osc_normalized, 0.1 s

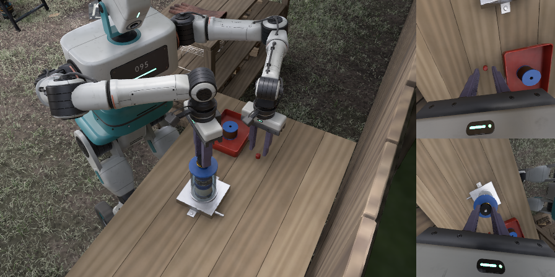R 485 -38 990, 0 0 -100, -97 25 0, 32. L 484 200 845, 0 0 -100, -95 -30 0, 38. Base. Camera 1009 -464 1819, -51 43 -74, 65 76 0

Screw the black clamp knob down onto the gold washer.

[0.000, 0.000, 0.000, 0.000, 0.000, -0.119, 1.00, 0.000, 0.000, 0.000, 0.000, 0.000, 0.000, 0.41, 0.000, 0.000, 0.000]
